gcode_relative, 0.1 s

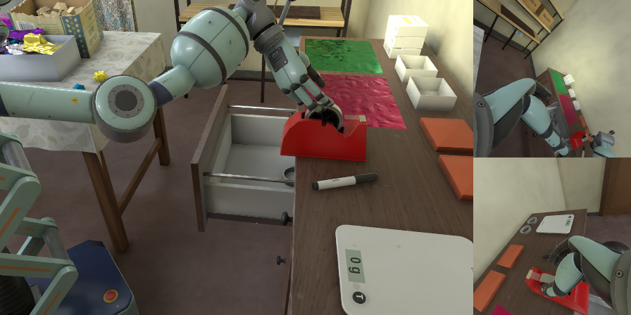R 732 -462 371, 69 -29 -67, -58 -77 -27, 47, tips 15 16 124, 24 78 126, 6 78 125, -10 40 66. L 463 141 551, 34 -92 -19, -86 -38 32, 96, tips 15 12 123, 21 -106 124, 4 -106 125, -13 -107 122. Camera 198 -899 706, 47 65 -60, 81 -59 -1

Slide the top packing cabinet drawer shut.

T1 G91 G1 X-1.1 Y0.0 Z0.4 A0.0 B0.0 C0.0 S47.3
